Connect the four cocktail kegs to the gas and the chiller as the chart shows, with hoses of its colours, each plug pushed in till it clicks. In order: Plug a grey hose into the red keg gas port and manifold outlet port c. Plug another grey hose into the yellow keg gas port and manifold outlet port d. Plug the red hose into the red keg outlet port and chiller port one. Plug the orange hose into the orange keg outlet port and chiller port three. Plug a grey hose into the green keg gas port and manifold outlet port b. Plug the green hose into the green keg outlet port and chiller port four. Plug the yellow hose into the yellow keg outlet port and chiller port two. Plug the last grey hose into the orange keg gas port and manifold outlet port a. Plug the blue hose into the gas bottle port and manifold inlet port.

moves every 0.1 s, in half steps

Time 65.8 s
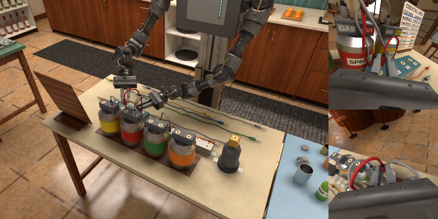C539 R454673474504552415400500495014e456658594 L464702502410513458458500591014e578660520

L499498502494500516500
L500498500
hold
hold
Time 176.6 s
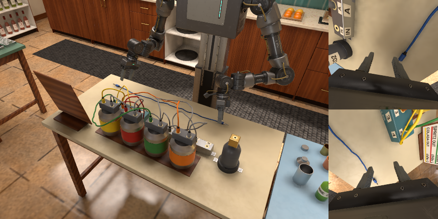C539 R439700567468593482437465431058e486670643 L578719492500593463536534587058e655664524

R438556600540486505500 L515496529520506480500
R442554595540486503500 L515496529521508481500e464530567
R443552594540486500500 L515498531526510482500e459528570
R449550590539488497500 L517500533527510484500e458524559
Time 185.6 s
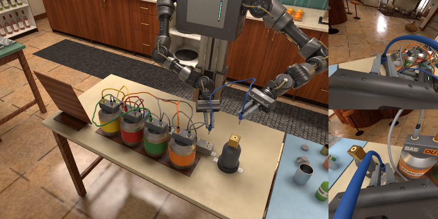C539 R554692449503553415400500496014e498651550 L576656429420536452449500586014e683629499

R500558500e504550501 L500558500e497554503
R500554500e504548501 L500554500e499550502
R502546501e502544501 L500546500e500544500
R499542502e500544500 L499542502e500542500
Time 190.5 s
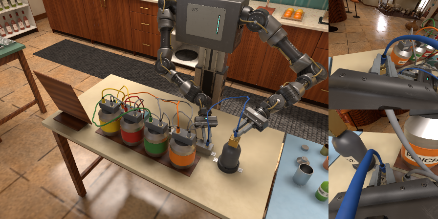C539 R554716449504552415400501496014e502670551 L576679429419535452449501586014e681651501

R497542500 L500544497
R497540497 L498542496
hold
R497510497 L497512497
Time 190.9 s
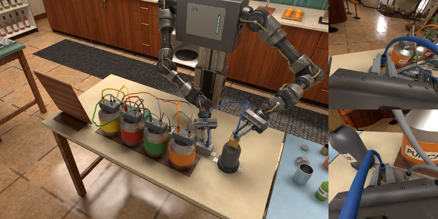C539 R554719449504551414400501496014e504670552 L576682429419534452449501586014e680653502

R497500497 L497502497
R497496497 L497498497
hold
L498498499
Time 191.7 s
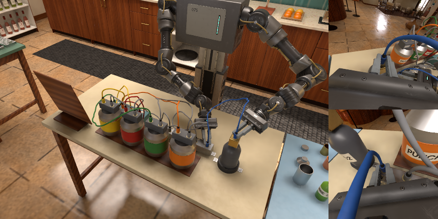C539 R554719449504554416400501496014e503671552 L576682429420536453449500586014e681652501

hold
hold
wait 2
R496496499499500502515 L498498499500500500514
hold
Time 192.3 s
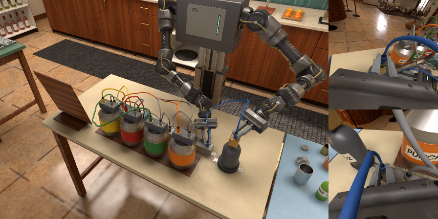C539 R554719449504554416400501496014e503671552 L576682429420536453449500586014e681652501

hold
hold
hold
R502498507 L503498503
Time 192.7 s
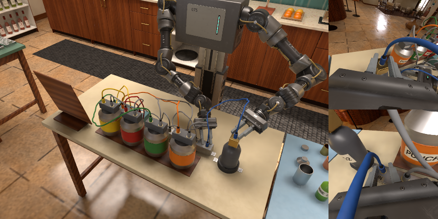C539 R553718448503553415400500496029e502670552 L576682428420536453449500586028e681652501

R501494517 L509494505
R502488541e468510512 L516488512
R501482567e451514521 L524484518
R503484595502500501500e444518528 L533480520
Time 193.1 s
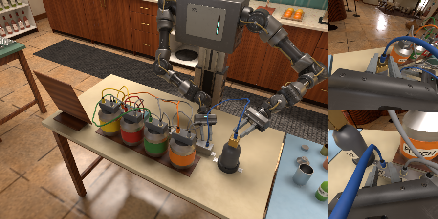C539 R554716455503553415400500496029e497672554 L579680430420536453449500586028e684649502

R503490616506498502500e444518531 L538480520
R504492625509498505500e447510525 L544484519
R502488623510498506500e453498512 L550490519
R501476619513496506500e458480490 L552494519
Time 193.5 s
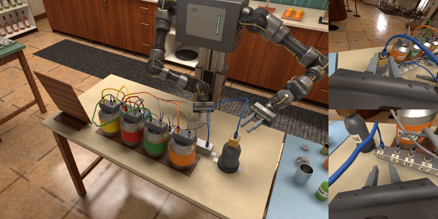C539 R554714479503557418400498494029e486674559 L587677434420536453449500586028e692640506

R497460614513496506500 L555496518
R493434589513496506500 L554496517
R486408559512498508500 L554496517
R485390527509498505500 L555498516
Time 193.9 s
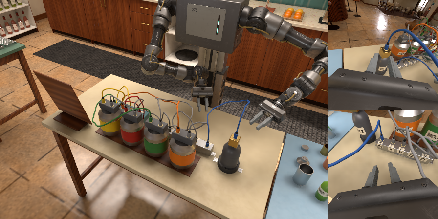C539 R553702497503564423401494491029e479662549 L598676438420536453449500586028e699628509

R485388505506500502500 L552498516e522434508
R486406498504500501500 L541498514e515452507
R490432497 L528498511e511472509
R494462498 L516498506
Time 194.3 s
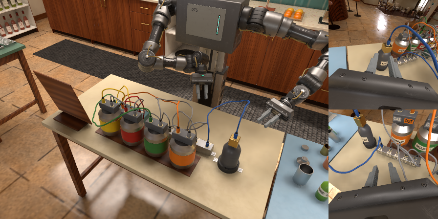C539 R550684498503567426401493490029e476655545 L607675440420536453449500586028e703618511

R498484496
hold
hold
hold
hold
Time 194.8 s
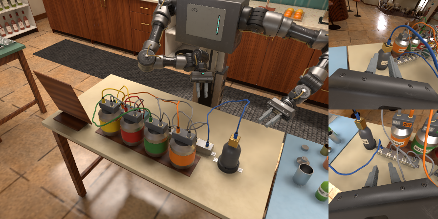C539 R550682497503567425401493491029e477654544 L608675441420536453449500586028e703618512

hold
R502498501
hold
hold
hold
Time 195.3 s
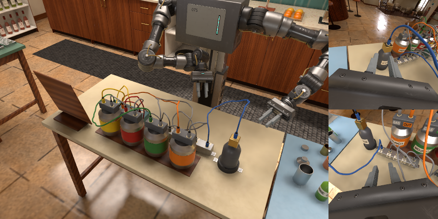C539 R550682497503567425401493491029e477654544 L608675441420536453449500586028e703618512

hold
hold
hold
hold
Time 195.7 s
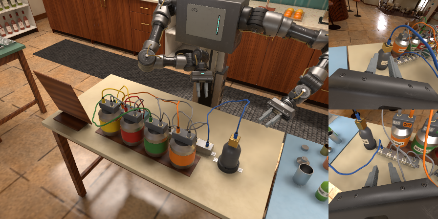C539 R550682497503567425401493491029e477654544 L608675441420536453449500586028e703618512

hold
hold
hold
hold
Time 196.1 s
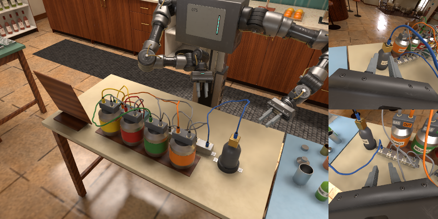C539 R550682497503567425401493491029e477654544 L608675441420536453449500586028e703618512

done
